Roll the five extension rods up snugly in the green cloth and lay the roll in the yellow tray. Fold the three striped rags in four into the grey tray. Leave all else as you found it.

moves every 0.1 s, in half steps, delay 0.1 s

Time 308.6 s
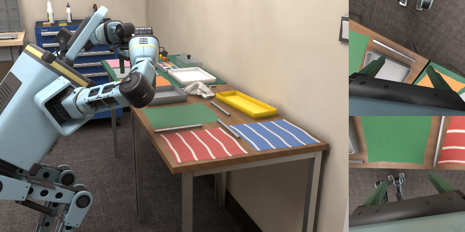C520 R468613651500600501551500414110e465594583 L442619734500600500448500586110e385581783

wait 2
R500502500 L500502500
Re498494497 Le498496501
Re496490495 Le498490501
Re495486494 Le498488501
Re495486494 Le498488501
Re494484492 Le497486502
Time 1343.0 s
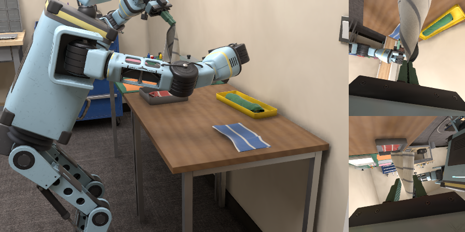C520 R522591666433531568429500430032e503583577 L498554695559561448569494572002e422561772

hold
hold
hold
hold
hold
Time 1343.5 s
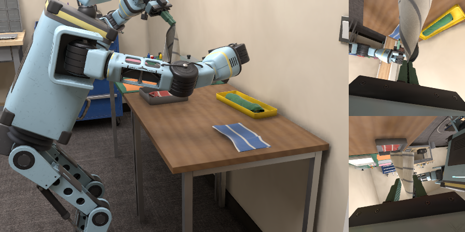C520 R522591666433531567429500430032e503583577 L498554695559561448569494572002e422561772

hold
hold
hold
hold
hold
hold
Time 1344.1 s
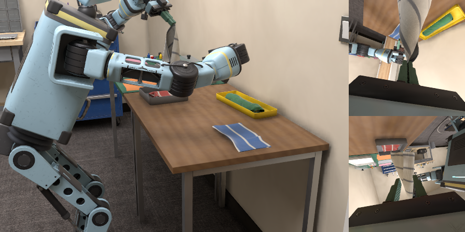C520 R522591666433531567429500430032e503583577 L498554695559561448569494572002e422561772

hold
hold
hold
hold
hold
R494500499501504502500
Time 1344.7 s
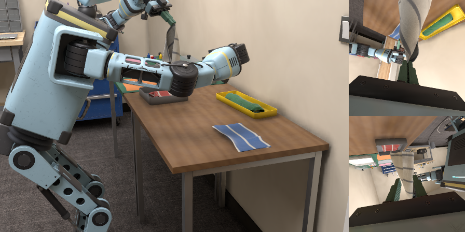C520 R522591666433531567429500430032e503583577 L498554695559561448569494572002e422561772

R486498498501508502497
R476496496501512502500
R472492497501516502495
R466494499501518502500e489510437
R463494501503520500497
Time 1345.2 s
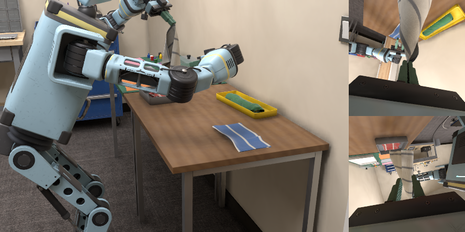C520 R517590666440529574422500437026e502587564 L498554695559561448569494572002e422561772

R461496502503522500500
R462496504501522502500
R464498506501522502500
R463500508504522502497
R463500514504522502500
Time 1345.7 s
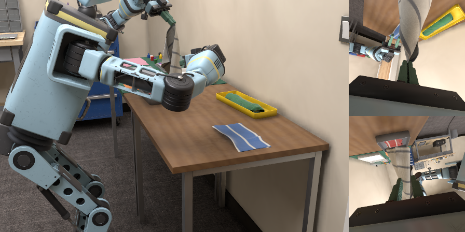C520 R507589667456528586411500454020e498589551 L498554695559561448569494572002e422561772

R462500520504522502500
R464500523503520500500
R469502525503516500500
R476502521501512502500
R481502515501510502497
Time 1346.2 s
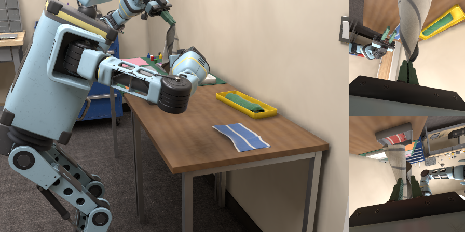C520 R497589673472524593404500471020e497587547 L498554695559561448569494572002e422561772

R491500507
R497500502
hold
hold
hold
R499498506
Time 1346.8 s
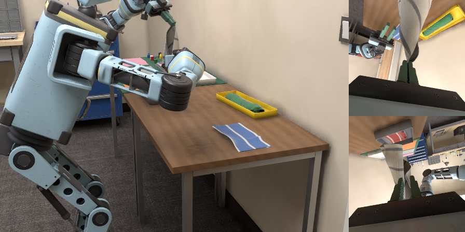C520 R496589674475524594403500474017e497586547 L499554695559561448569494572002e422561772

R498494514
R497492525
R496490531500502500497
R498490527
R499492518
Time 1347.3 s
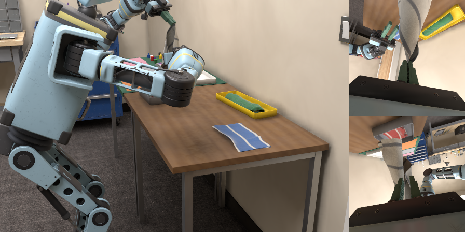C520 R495587680475524594403500475014e500583552 L499554696559561448569494572002e422561772

R500496510
hold
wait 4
R498500501
R498500504499498498500
R497500510
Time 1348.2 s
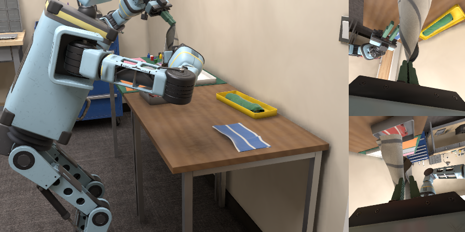C520 R495587682476524594403500475014e500583554 L499554695559561448569494572002e422561772

R497500512500498500500e504494512
R495500514500498500500
R495498514500496500500
R494500515
R495500514500498500500
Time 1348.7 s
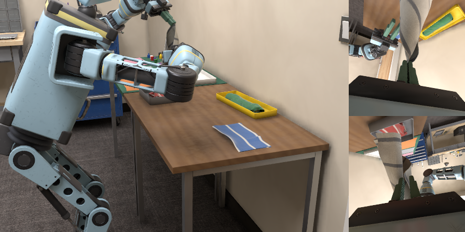C520 R494586685473524593404500472014e501582558 L498554695559561448569494572002e422561772

R495500514
R495498514500498500500
R497498510
R499498506
R500500503
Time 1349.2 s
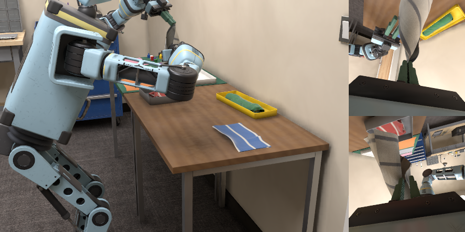C520 R493586688472524593404500471014e502582561 L498554695559561448569494572002e422561772

hold
hold
hold
hold
hold
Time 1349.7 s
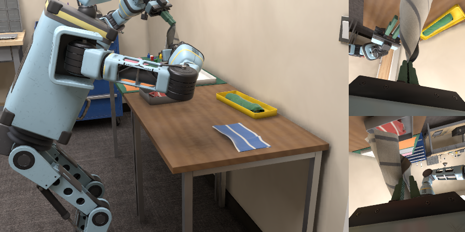C520 R493586688472524593404500471014e502582561 L498554695559561448569494572002e422561772

hold
R497500505
R496500511
R495500514
R496500511
hold
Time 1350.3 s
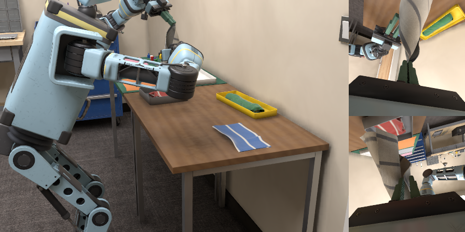C520 R492586691472524593404500471014e502582563 L499554695559561448569494572002e422561772

hold
R500500500
hold
hold
hold
R500500500500500500486
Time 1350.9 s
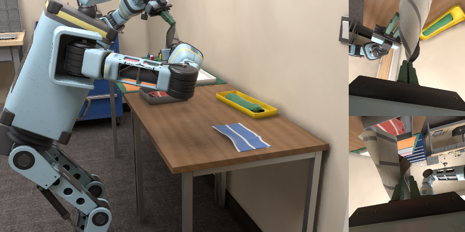C520 R491586691472524593404500471014e503582563 L498554695559561448569494572002e422561772

hold
hold
hold
hold
hold
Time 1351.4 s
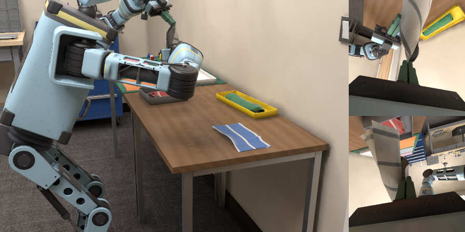C520 R492586691472524593404500471002e503582563 L498554695559561448569494572002e422561772

hold
hold
hold
hold
hold
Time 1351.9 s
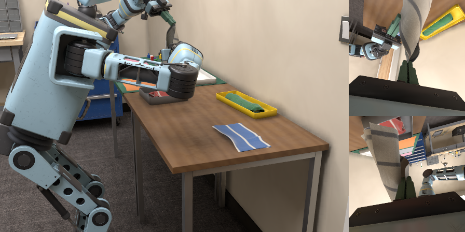C520 R491586691472524593404500471002e503581563 L498554695559561448569494572002e422561772

hold
hold
hold
hold
hold
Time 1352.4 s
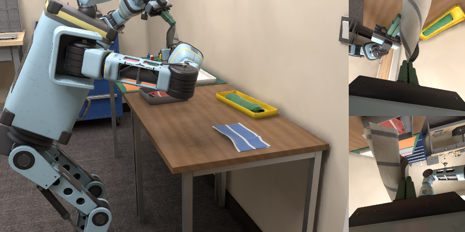C520 R492586691472524593404500471002e503581563 L498554695559561448569494572002e422561772

hold
hold
hold
hold
hold
R502500496 L500502500498496507500
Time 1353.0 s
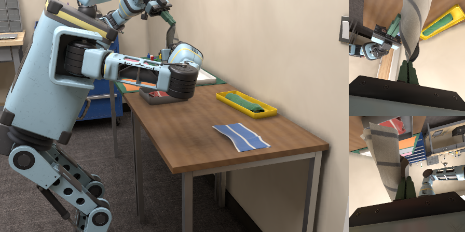C520 R492586691472524593404500471002e503582563 L498554695559561448569494572002e422561772

R505498493497500500500 L500502503493492513500
R505498491496500498500 L500504503490490516500
R505496491 L501504502488488517500
R504498489498500497500 L501504502488488517500
R506496488496500495500 L501502502489488519500
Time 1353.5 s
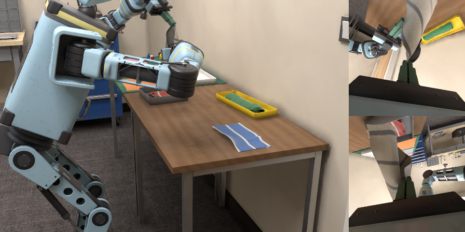C520 R493586689472526592404501471002e502580562 L499554696556564448562508578002e423560772

R506496488495500497500 L500504503489486519500
R506496488495500497500 L501504502488484520500
R506498488496500495500 L501504502488484520500
R507496487496500495500 L501504502488484520500
R507496487495500497500 L501504502490482520500
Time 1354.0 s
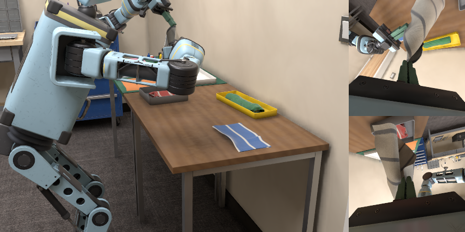C520 R494585686474531591404504471002e502577559 L499555696552568448548527583002e425559771

R506496488495500497500 L501504502490482520500
R507496487496500495500 L501504502488482520500
R507494487496500495500 L502506503488480520500
R507494487493500495500 L501506502489480521500
R507496487493500495500 L501506502489480521500
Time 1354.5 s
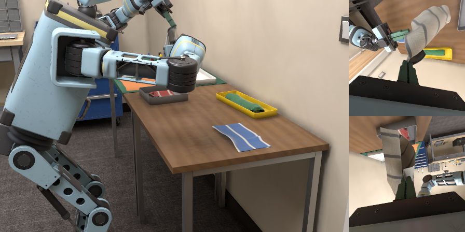C520 R496583682475536590404506471002e502573556 L499557697547572450527543586002e426558770

R509494488495500494500 L503506500489478521500
R509494488495500494500 L503504500490478520500
R510494487493502495500 L503504500492478522500
R510494487493502495500 L503506500490476523500
R510492487495500494500 L503506500489476521500
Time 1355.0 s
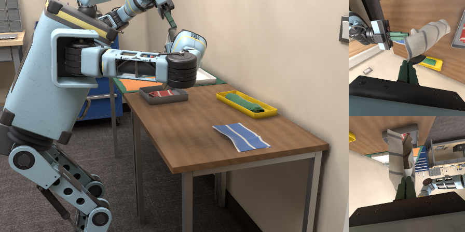C520 R499582679478542588405509472002e502569554 L500558697542577452499554584002e429556768

R510492487495500494500 L502506503490476520500e503490498
R510492487495500494500e498478491 L503506500492476522500
R510492487493502495500e498476494 L503506500492474522500
R511488489494502492500e498478497 L503504500492474519500
R511496489492500493500e499488496 L504510502492474519500
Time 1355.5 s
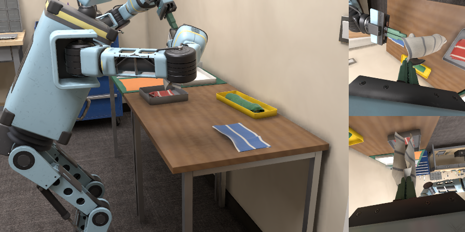C520 R501580675481548586405513472002e502565553 L501560697538580454469558576002e430553767

R511492489493500495500e498482494 L504506502492474519500
R513494487493502495500e498484494 L503508500492474519500
R513490487494502492500 L503504500494474518500
R511494489492502493500 L504508502494474518500
R511492489492502493500 L506506501492474516500
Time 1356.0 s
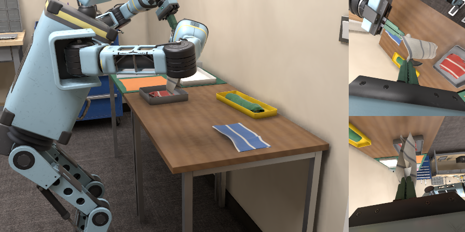C520 R504578672485554583406517472002e501560551 L502562698535584457443555561002e431552766

R511494489492502493500 L504508499492474516500
R513492490493500495500 L504508499495474517500
R513492490493500495500 L504508499495474517500
R513492490492502493500 L504510499494474515500
R513492490492502493500 L506510498494474515500
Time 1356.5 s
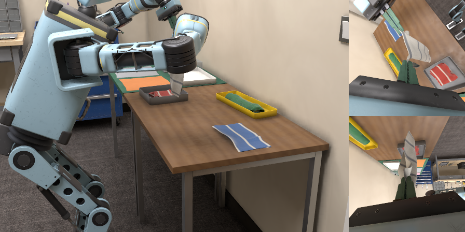C520 R508576669489560579406520472002e501557551 L503564698532586460423548542002e433551764

R511494491492502493500 L506508498495476514500
R513494490492502493500 L506508498495476514500
R513494490492502496500 L506508498494476512500
R514494492492502496500 L508508497494476512500
R512494493492502493500 L508508497496478511500
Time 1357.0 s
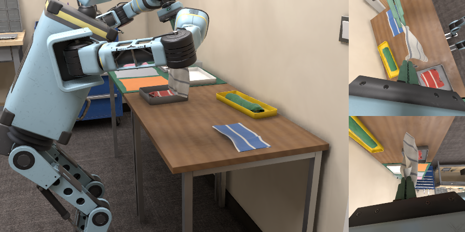C520 R511574667493566575407522472002e500553552 L504566697530588463410539520002e435550763

R514494492492502493500 L508506497496478511500
R513496490492502496500 L506506498495480509500
R511496491492502496500 L506508498495480509500
R512496493492502496500 L509508498496482508500
R513494495492502496500 L509508498495482507500
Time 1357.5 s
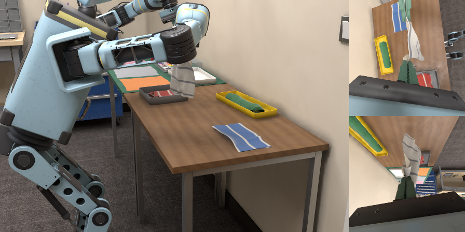C520 R514573664498572570407524472002e500550553 L506568696528589465405530501002e437550761

R512496493492502496500 L508506497495484507500
R512496493492502496500 L508506497497484505500
R512496493492504496500 L508506497497486505500
R513496495492504496500 L508506497497486505500
R512498496492502496500 L508506497497486505500e505490493
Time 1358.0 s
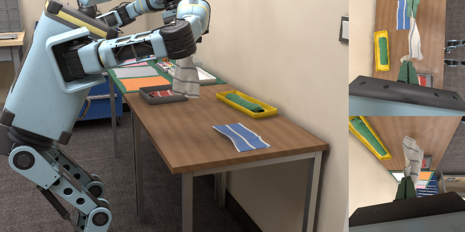C520 R518571663502577564407525472002e500546555 L508570696528589466404525486002e438550760

R512498496493502498500 L509506495498486504500
R512498493495502497500 L509506495498488504500
R511498494495502497500 L508508497498490504500
R509498495493502498500 L508504497497490502500
R509498498493502498500 L508504497498490501500
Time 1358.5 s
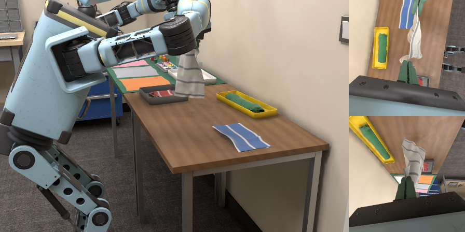C520 R521571661505580559407526473002e500544556 L511572695529590467406521475002e439549759

R506498498 L503502498498494501500
hold
hold
L500500500
hold
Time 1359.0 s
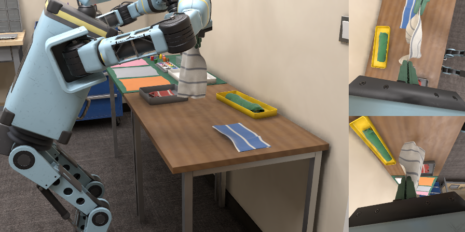C520 R522571661506582557407526473002e500543557 L511572694529590467406520471002e439549759

hold
hold
hold
hold
hold
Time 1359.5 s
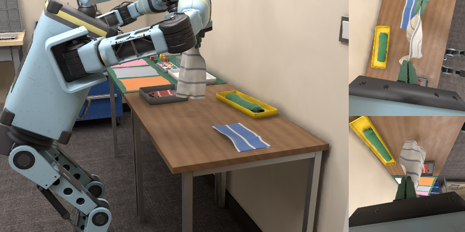C520 R522571661506582557407526473002e500543557 L511572694529590467406520471002e440549759

hold
hold
hold
hold
hold
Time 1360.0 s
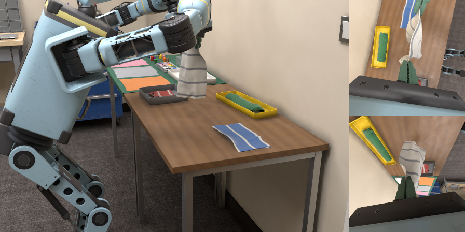C520 R522571661506582557407526473002e500543557 L511572694529590467406520471002e440549759

hold
hold
hold
hold
hold
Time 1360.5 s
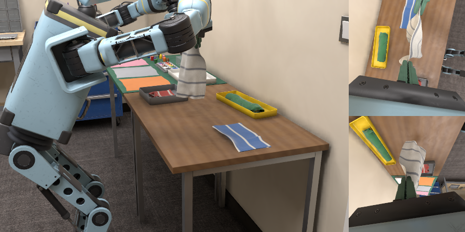C520 R522571661506582557407526473002e500543557 L511572694529590467406520471002e440549759

hold
hold
hold
hold
hold
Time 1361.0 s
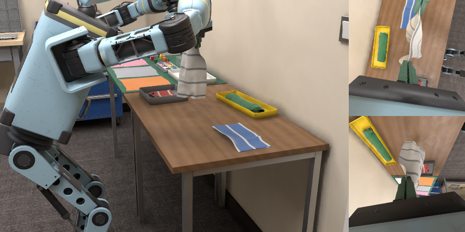C520 R522571661506582557407526473002e500543557 L511572694529590467406520471002e440549759

hold
hold
hold
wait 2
R502500499 L501500502501500502500
R503500498497500500500 L500500503
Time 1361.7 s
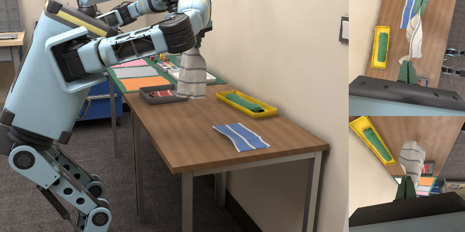C520 R522571661506582557407526473002e500543557 L511572694529590467406520471002e440549759

R505500493496500498500 L501500504502500503500
R505500493496500498500 L501500507
R503500495496500498500 L501500504504498502500
R502500496 L501500504
L501500504501500502500
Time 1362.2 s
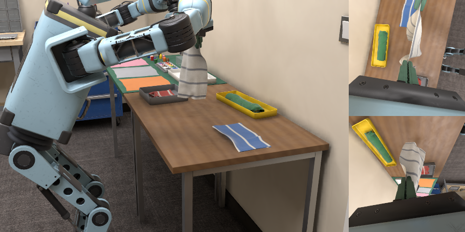C520 R523571660507584555408526472002e500543557 L512572695528591470406519472002e440548758

hold
R502500499
hold
hold
hold
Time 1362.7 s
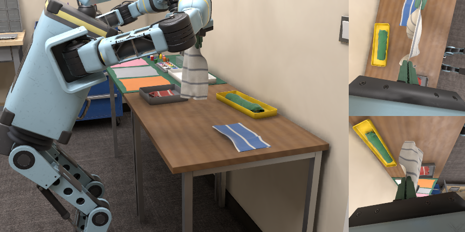C520 R523571660507584554408526472002e500543557 L512572696527591469406518472002e440548758

hold
hold
hold
hold
hold
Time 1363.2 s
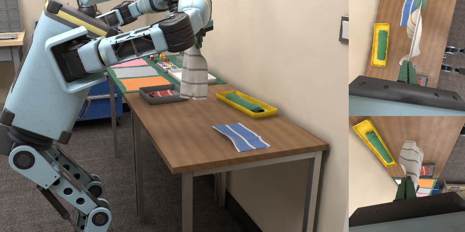C520 R523571660507584554408526472002e500543557 L512572696527591469406518472002e440548758

hold
hold
hold
hold
hold
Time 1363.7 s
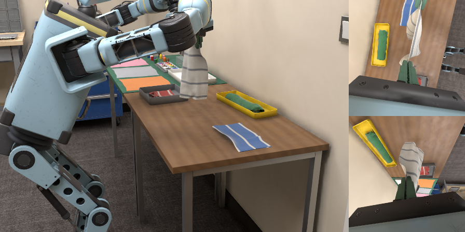C520 R523571660507584554408526472002e500543557 L512572696527591469406518472002e440548758

hold
hold
hold
hold
hold
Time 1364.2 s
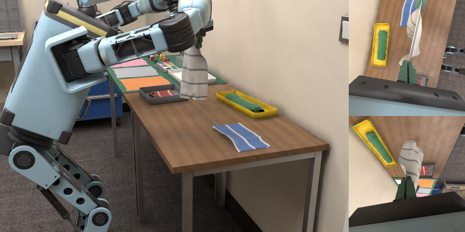C520 R523571660507584554408526472002e500543557 L512572696527591469406518472002e440548758

hold
hold
hold
hold
hold
